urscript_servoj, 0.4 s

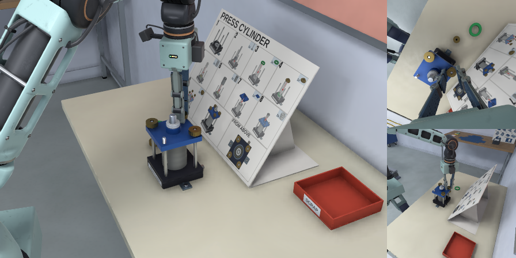R joints -10 32 45 88 -23 69 -96, 420 345 938, 0 0 -100, 43 90 0, 26. Torso joints 245. Base. Camera 256 -566 1474, 17 83 -54, 98 -21 -1
servoj([-0.1791, 0.5607, 0.7796, 1.5391, -0.4086, 1.2121, -1.6677])
rq_move(206)
set_torso([0.245])
set_base([0.000, 0.000, 0.0000])

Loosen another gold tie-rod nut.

servoj([-0.0805, 0.6221, 0.9434, 1.5431, -0.5132, 1.2425, -2.2243])
rq_move(179)
